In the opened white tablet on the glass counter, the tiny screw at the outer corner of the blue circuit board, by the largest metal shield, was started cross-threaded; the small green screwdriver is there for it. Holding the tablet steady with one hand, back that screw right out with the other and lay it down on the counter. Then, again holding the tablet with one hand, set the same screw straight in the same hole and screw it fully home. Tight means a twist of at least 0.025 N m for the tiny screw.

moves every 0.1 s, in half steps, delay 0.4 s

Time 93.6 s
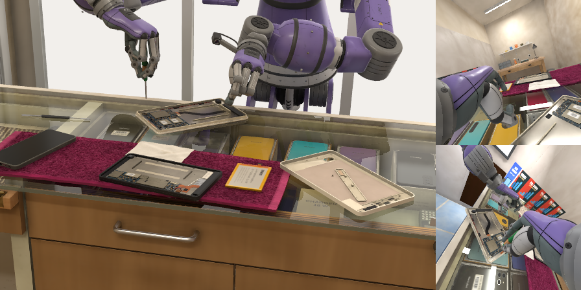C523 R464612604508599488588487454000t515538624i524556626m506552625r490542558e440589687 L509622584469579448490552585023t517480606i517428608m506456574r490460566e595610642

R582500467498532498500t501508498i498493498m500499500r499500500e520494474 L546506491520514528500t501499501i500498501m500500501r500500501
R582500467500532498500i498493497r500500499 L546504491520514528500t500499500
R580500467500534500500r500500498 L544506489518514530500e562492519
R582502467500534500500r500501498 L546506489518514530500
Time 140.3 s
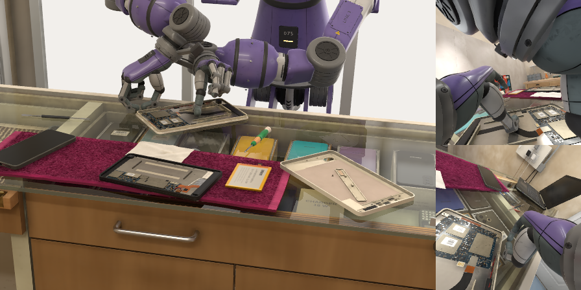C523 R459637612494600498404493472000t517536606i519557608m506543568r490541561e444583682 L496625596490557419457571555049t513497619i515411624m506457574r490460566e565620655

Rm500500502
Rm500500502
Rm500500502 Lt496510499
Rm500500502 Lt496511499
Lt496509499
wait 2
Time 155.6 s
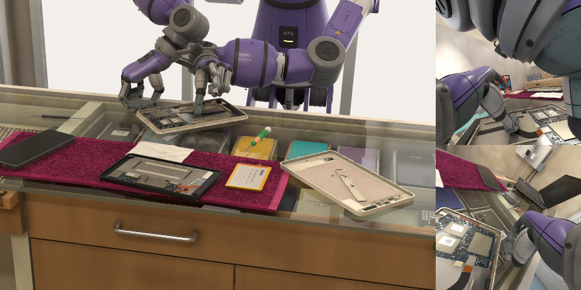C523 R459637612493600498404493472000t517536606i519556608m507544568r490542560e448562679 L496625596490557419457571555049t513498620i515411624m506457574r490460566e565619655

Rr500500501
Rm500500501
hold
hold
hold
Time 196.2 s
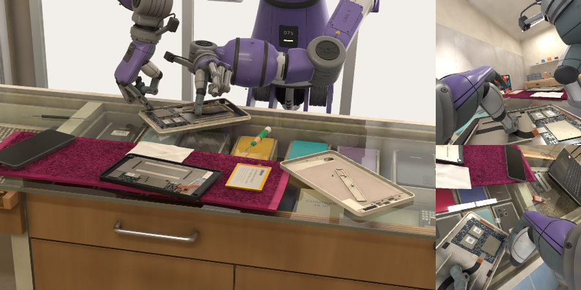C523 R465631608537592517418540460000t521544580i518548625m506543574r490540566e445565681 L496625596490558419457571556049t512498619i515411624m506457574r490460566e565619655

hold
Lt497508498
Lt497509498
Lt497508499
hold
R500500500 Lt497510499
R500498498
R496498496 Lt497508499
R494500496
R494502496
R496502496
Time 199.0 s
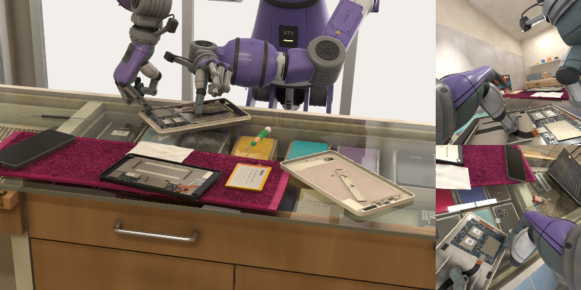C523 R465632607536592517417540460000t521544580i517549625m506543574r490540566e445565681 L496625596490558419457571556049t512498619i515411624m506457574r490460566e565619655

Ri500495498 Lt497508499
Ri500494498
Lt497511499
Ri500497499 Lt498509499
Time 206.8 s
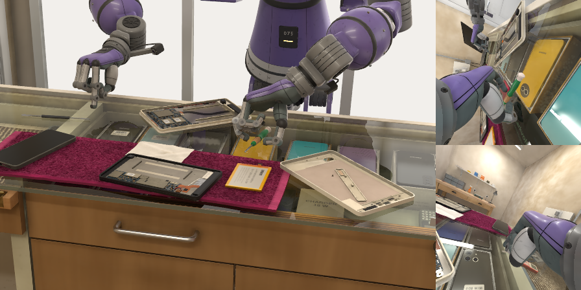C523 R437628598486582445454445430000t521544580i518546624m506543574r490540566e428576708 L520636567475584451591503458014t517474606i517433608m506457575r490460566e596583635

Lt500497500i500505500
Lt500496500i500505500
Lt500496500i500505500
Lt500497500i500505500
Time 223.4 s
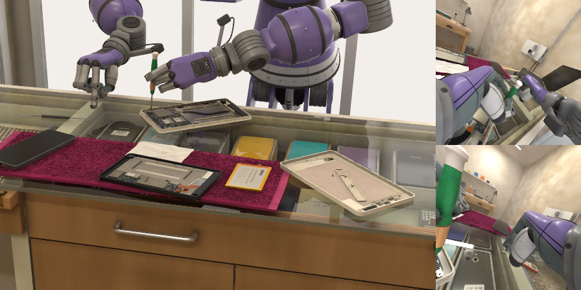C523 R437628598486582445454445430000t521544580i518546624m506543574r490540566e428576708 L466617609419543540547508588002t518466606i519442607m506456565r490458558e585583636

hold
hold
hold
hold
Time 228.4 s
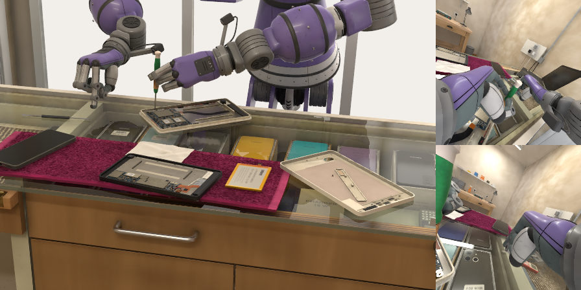C523 R437628598486582445454445430000t521544580i518546624m506543574r490540566e428576708 L468617610419543540547508588002t518466606i518442608m506456565r490458558e586581636

hold
L502498500
L504496502
L506496504
L508498506
L506502502
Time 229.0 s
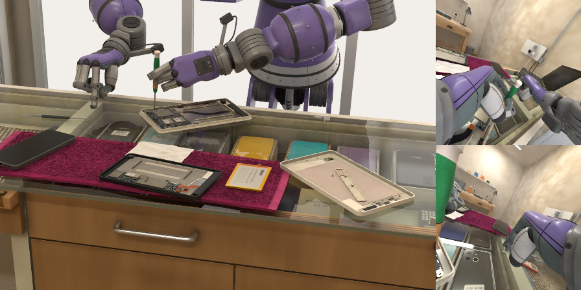C523 R437628598486582445454445430000t521544580i518546624m506543574r490540566e428576708 L467616610419543540547508588002t518466606i518442608m506456565r490458558e586581636

L502504502
L500506500
hold
L500504500
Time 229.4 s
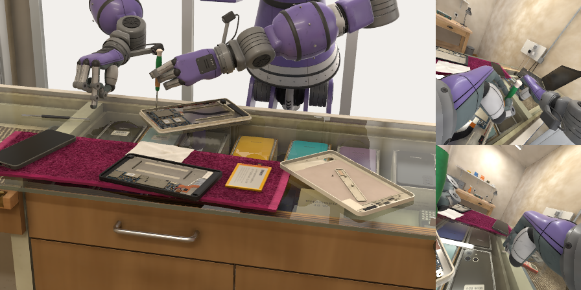C523 R437628598486582445454445430000t521544580i518546624m506543574r490540566e428576708 L469616611419543540547508588002t518466606i518442608m506456565r490458558e587580635

L500502500
hold
Lt500497499i501505498
hold
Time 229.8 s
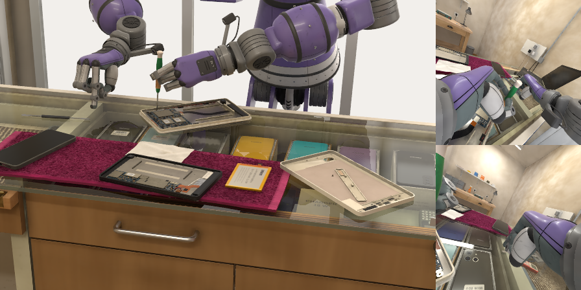C523 R437628598486582445454445430000t521544580i518546624m506543574r490540566e428576708 L469617611419543540547508588002t518466606i518442608m506456565r490458558e588580635

L500500498
hold
L502500498
L502500498
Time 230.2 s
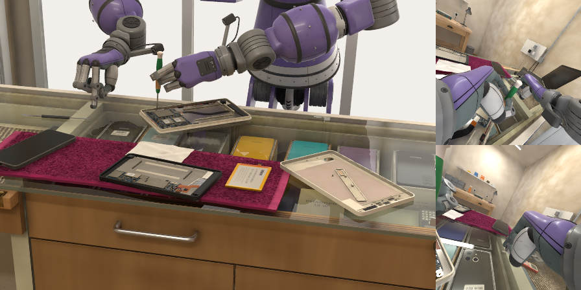C523 R437628598486582445454445430000t521544580i518546624m506543574r490540566e428576708 L469617611419543540547508588002t518466607i518443608m506456565r490458558e588581635

L502500498
hold
hold
hold
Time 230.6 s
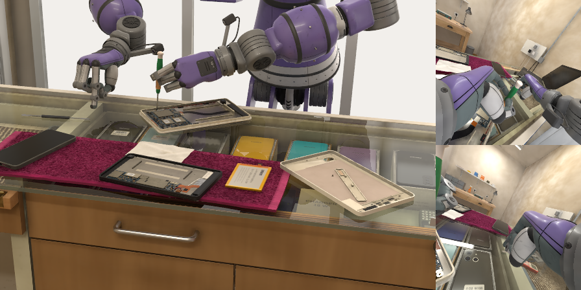C523 R437628598486582445454445430000t521544580i518546624m506543574r490540566e428576708 L469617610419543540547508588002t518467607i519443608m506456565r490458558e588581635

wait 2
L500498500
L500496500
L498494498
L498494498
L496496498
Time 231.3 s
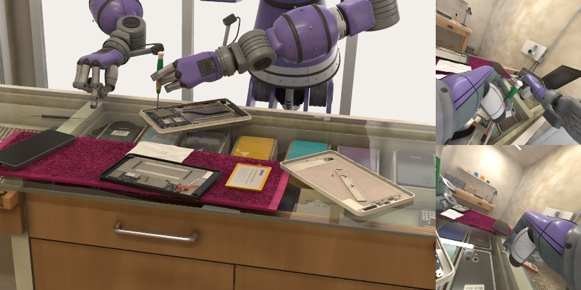C523 R437628598486582445454445430000t521544580i518546624m506543574r490540566e428576708 L469617610419543540547508588002t518467607i519443608m506456565r490458558e588581635

L494498496
L494500494
L494502496
L496504498
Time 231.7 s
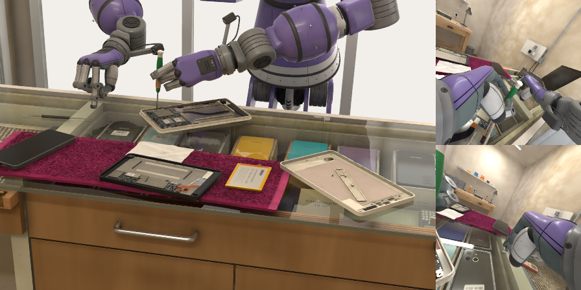C523 R437628598486582445454445430000t521544580i518546624m506543574r490540566e428576708 L469616610419543540547508588002t518467607i519443608m506456565r490458558e588581635

L498506498
hold
hold
hold
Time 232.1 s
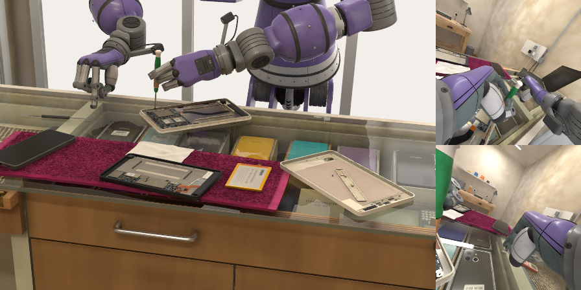C523 R437628598486582445454445430000t521544580i518546624m506543574r490540566e428576708 L468616609419543540547508588002t518467607i519443608m506456565r490458558e586582636

hold
hold
L502496500
L502494502
L504494504
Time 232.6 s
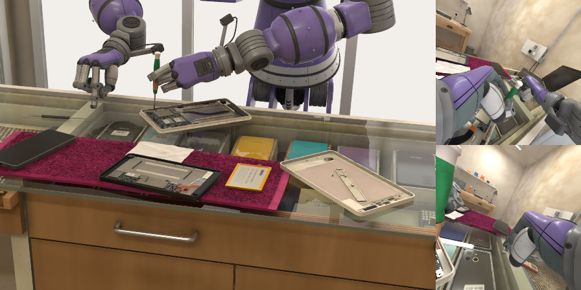C523 R437628598486582445454445430000t521544580i518546624m506543574r490540566e428576708 L468617609419543540547508588002t518467607i519443608m506456565r490458558e586583636

L504496506
L506498506
L508500506
L508500504
L506502504
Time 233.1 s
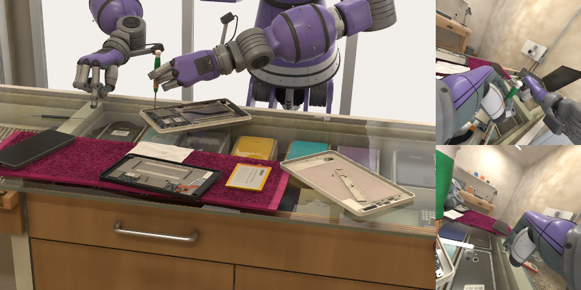C523 R437628598486582445454445430000t521544580i518546624m506543574r490540566e428576708 L468616609419543540547508588002t518467607i519443608m506456565r490458558e587581636

hold
hold
hold
hold
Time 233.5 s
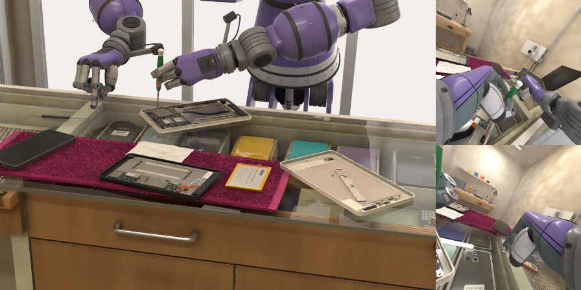C523 R437628598486582445454445430000t521544580i518546624m506543574r490540566e428576708 L469615610419543539547508588002t518467607i519443608m506456565r490458558e588580635

hold
L496498500
L494498498498500498500
L492500498496500498500
L492500496496500498500
L492502496496500498500
L494502498496500498500
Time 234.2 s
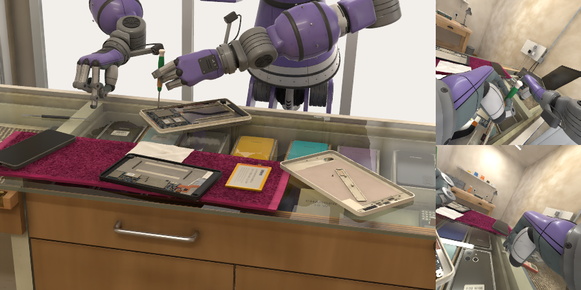C523 R437628598486582445454445430000t521544580i518546624m506543574r490540566e428576708 L470616610419543540547508588002t518467607i519443608m506456565r490458558e588579635

L496504500
L498504500496500498500
hold
L498502502496500498500
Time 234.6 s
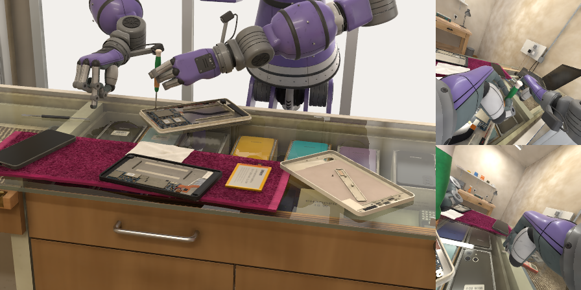C523 R437628598486582445454445430000t521544580i518546624m506543574r490540566e428576708 L468616610420545539547510588002t518467607i519443608m506456565r490458558e586579636

hold
hold
hold
hold
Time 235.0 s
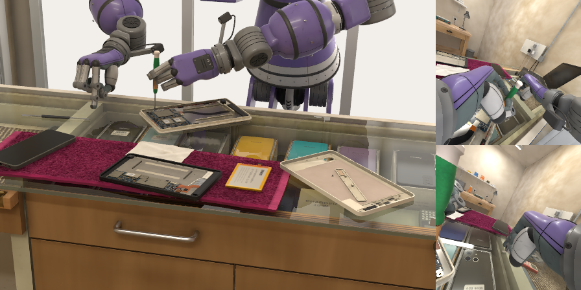C523 R437628598486582445454445430000t521544580i518546624m506543574r490540566e428576708 L467617610420547537548511587002t518467607i519443608m506456565r490458558e585578636

hold
L502500500
hold
L502500500
L502500502
L504500502
hold
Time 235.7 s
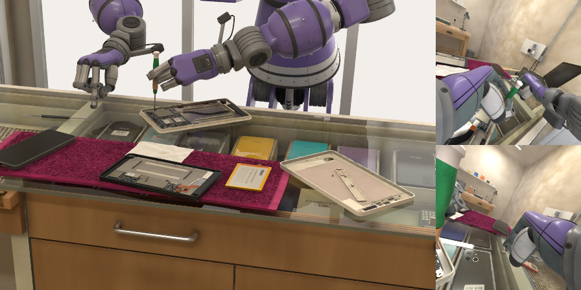C523 R437628598486582445454445430000t521544580i518546624m506543574r490540566e428576708 L467617610420548537548512587002t518467607i519443608m506456565r490458558e585577636

L504500500
hold
L502500502
hold
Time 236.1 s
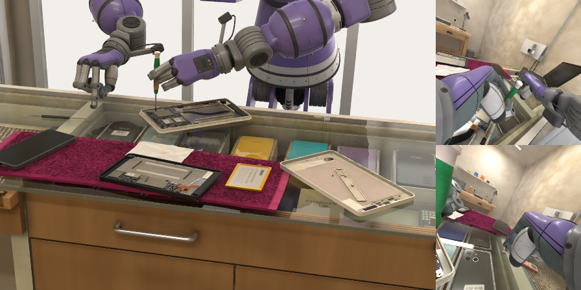C523 R437628598486582445454445430000t521544580i518546624m506543574r490540566e428576708 L468617610420548537547512587002t518467607i519443608m506456565r490458558e585576636

L500500500
L498500498
hold
hold
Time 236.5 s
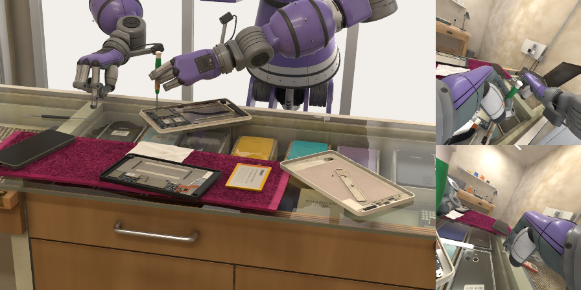C523 R437628598486582445454445430000t521544580i518546624m506543574r490540566e428576708 L468617610420548537548512587002t518467607i519443608m506456565r490458558e586576636

hold
hold
hold
L498500500
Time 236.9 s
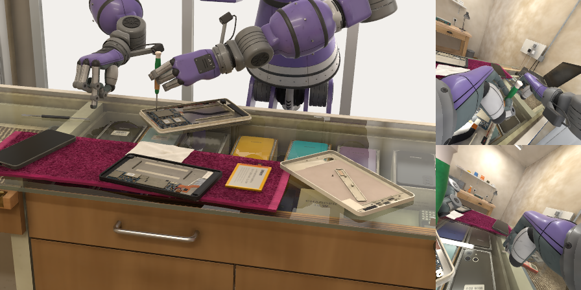C523 R437628598486582445454445430000t521544580i518546624m506543574r490540566e428576708 L468617610420548537548512587002t518467607i519443608m506456565r490458558e586576636

L496500500
L496500502
hold
L498500504
L498500504
L500500504
L502500502
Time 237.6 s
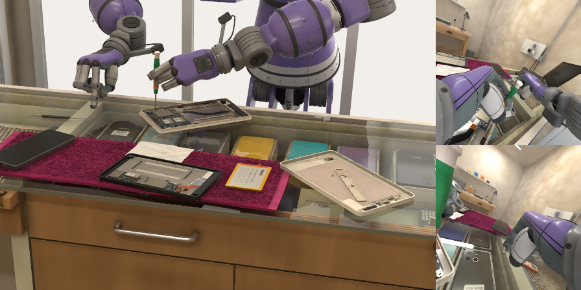C523 R437628598486582445454445430000t521544580i518546624m506543574r490540566e428576708 L468617610420548537548512587002t518467607i519443608m506456565r490458558e585577636

L504500500
hold
L504500498
L504500498
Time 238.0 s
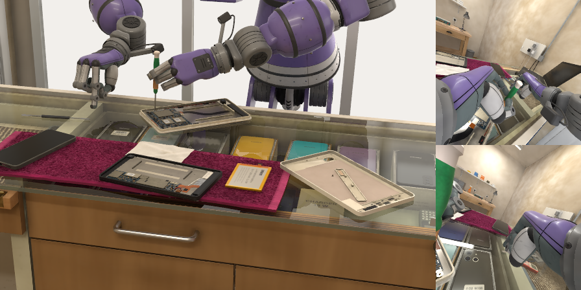C523 R437628598486582445454445430000t521544580i518546624m506543574r490540566e428576708 L467617611420548537548512587002t518467607i519443608m506456565r490458558e585576636

hold
L502500500
L502500500
hold
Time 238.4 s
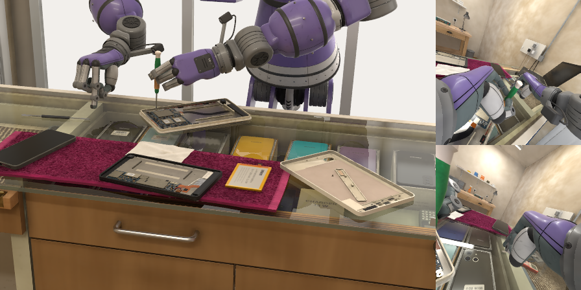C523 R437628598486582445454445430000t521544580i518546624m506543574r490540566e428576708 L468617611420548537548512587002t518467607i519443608m506456565r490458558e585576636

hold
L498500500
L496500500
L496500498
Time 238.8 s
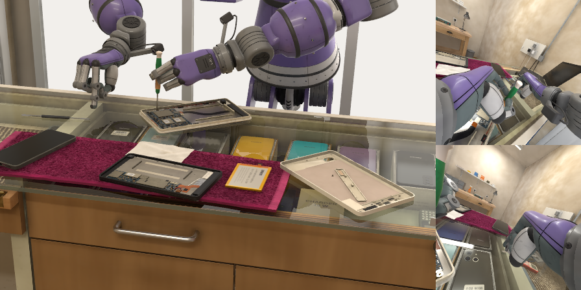C523 R437628598486582445454445430000t521544580i518546624m506543574r490540566e428576708 L469617611420548537548512587002t518467607i519443608m506456565r490458558e586576636

hold
hold
hold
hold
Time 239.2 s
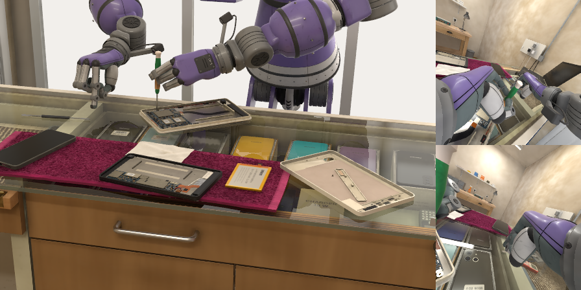C523 R437628598486582445454445430000t521544580i518546624m506543574r490540566e428576708 L468617611420548537548512587002t518467607i519443608m506456565r490458558e585576636

hold
L498494500
L500488500
L500482502
L500478502
L502474500494504498500
L504478498486508494500
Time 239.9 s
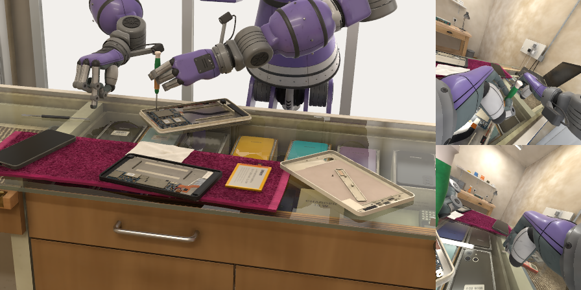C523 R437628598486582445454445430000t521544580i518546624m506543574r490540566e428576708 L468617611420548537548512587002t518467607i519443608m506456565r490458558e585576636

L512480494478514492500
L518482490474518490500
L524488486472518488500t500495498
L526492484470518488500t500496498
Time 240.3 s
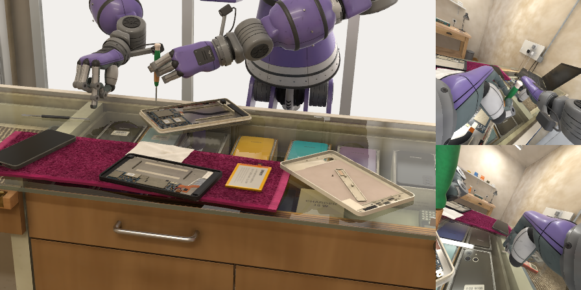C523 R437628598486582445454445430000t521544580i518546624m506543574r490540566e428576708 L468613611421549537548513587002t518467607i519443608m506456565r490458558e585572636

L526496484470520488500i501504498e514518498
L528498482472520488500e514514500
L528500484472518490500e516516500
L528504484472518490500
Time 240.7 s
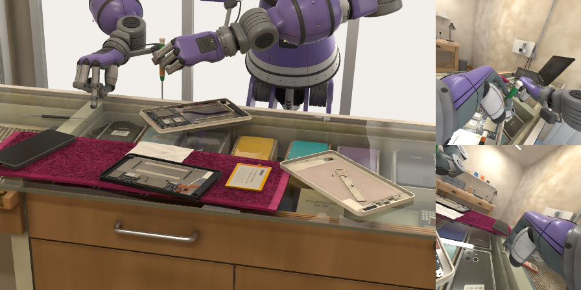C523 R437628598486582445454445430000t521544580i518546624m506543574r490540566e428576708 L472609609429561536559524577002t518467607i519443608m506456565r490458558e589574635

L530506482470518488500
L532506480470520488500
L530508482470520488500
L532510482472518488500
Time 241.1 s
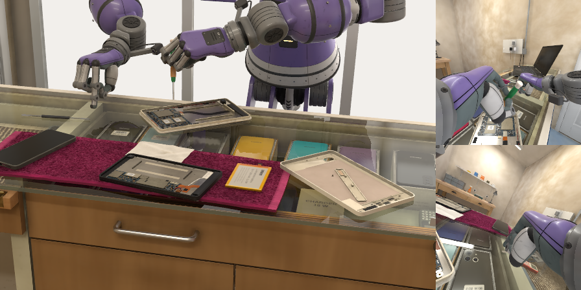C523 R437628598486582445454445430000t521544580i518546624m506543574r490540566e429576708 L478609605439573530571534562002t518466607i519443608m506456565r490458558e592578635

L532510480470518488500
L534512478470520488500
L534514478472518488500
L536514475472518488500
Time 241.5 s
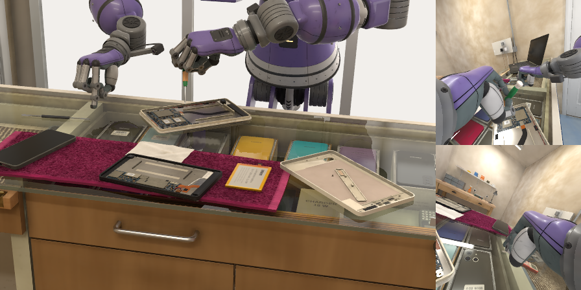C523 R437628598486582445454445430000t521544580i518546624m506543574r490540566e429576708 L485611601449584521582539543002t518466607i519443608m506456565r490458558e594581635

L538514475470518488500
L538516473470520488500
L538518473470520488500e508496500
L538520471470518488500
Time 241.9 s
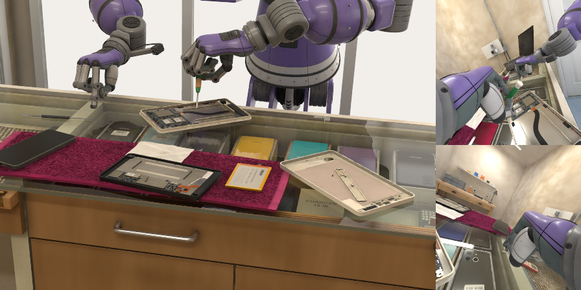C523 R437628598486582445454445430000t521544580i518546624m506543574r490540566e429576708 L492614596458591508589539523002t518466607i519443608m506456565r490458558e596582635

L538520471470518488500
L540522469470518486500
L540520467470518486500
L542522467472518488500
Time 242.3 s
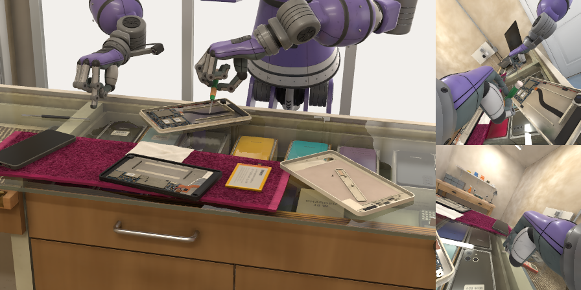C523 R437628598486582445454445430000t521544580i518546624m506543574r490540566e429576708 L500617590466594493594534502002t518466607i519443608m506456565r490458558e598583635

L542524467472520488500
L542526465470518488500
L537526463470518488500
L537528463472518488500
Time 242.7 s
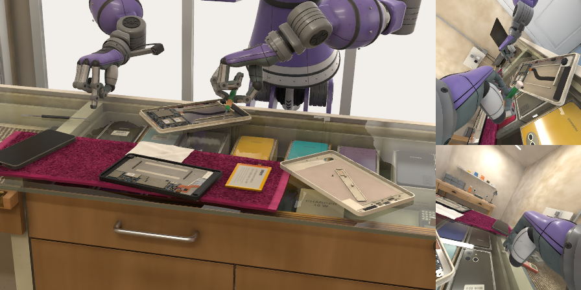C523 R437628598486582445454445430000t521544580i518546624m506543574r490540566e429576707 L509622583473593477596524483002t518466607i519443608m506456565r490458558e600583635

L532528472476516490500
L522528482482512492500
L512528492490506496500e504508500
L502528498496502498500e500506500
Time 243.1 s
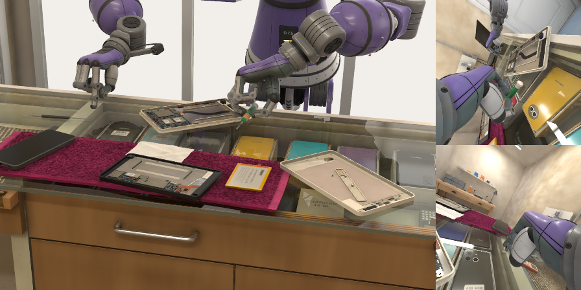C523 R437628598486582445454445430000t521544580i518546624m506543574r490540566e429576708 L517627575476589461594511466002t518466607i519443608m506456565r490458558e602586635

L500522498
L500516500
L500508500
L500504500
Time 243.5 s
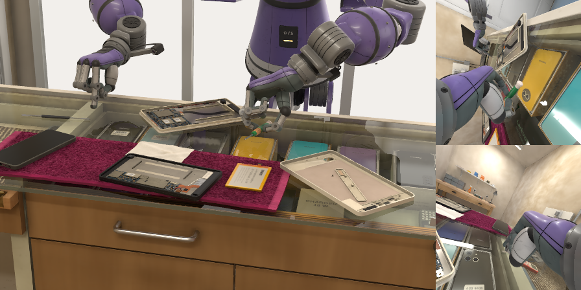C523 R437628598486582445454445430000t521544580i518546624m506543574r490540566e429576708 L522633571476584451590501457002t518466607i519443608m506456565r490458558e603588636

hold
Lt500497499i500503498
Lt500499500i500501500
Lt500501500i500499500
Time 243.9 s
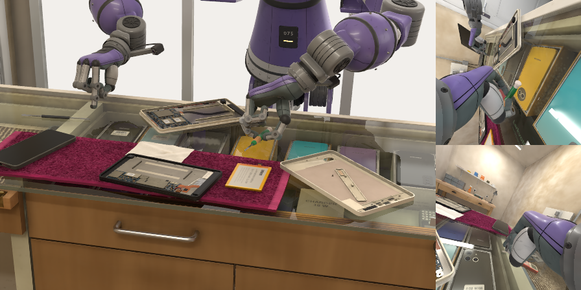C523 R437628598486582445454445430000t521544580i518546624m506543574r490540566e429576708 L522636571477584451590500457002t518467607i519443608m506456565r490458558e602590636

Lt500502500i500499500
Lt500503500i500498500
Lt500503501i500497500
Lt500505500i499492500m500500501r500500501
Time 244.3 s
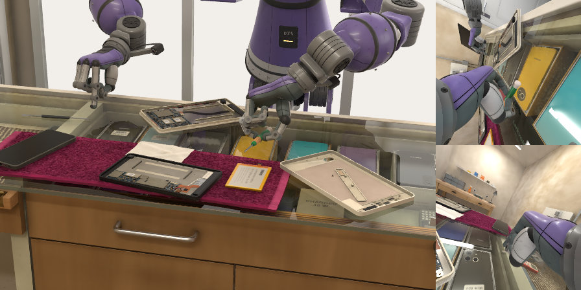C523 R437628598486582445454445430000t521544580i518546624m506543574r490540566e429576708 L522636571477584451590500457002t518467607i519443608m506456565r490458558e602590636

Lt500505501i499490500m500501505r500501504
Li499493500m500500506r500501505
Lt500501500i500498500m500500506r500501505
Lt500500499i500501500m500500504r500501504
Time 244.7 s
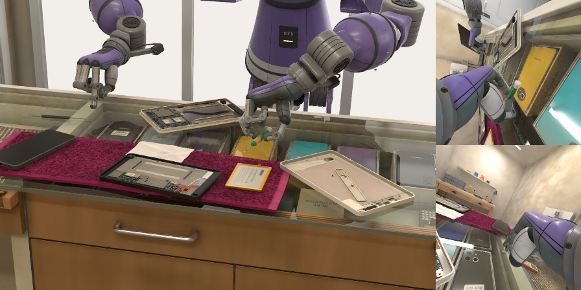C523 R437628598486582445454445430000t521544580i518546624m506543574r490540566e429576708 L522636571477584451590500457006t518469607i519441608m506456565r490458558e602590636

Lr500501503
Lm500500502
Lt500499500
hold
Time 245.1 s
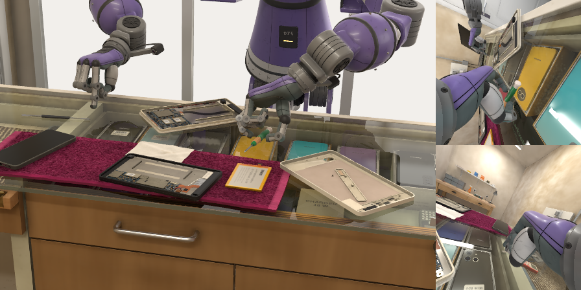C523 R437628598486582445454445430000t521544580i518546624m506543574r490540566e429576708 L522636571477584451590500457015t517474607i518432608m506456571r490459563e602590636

hold
R500496500502502498500 L500494500
R502494500504506498500e504488490 L500488500
R504488498506510496500 L500478500
R506486498510512494500 L500472500500498502500t499503500i499497500
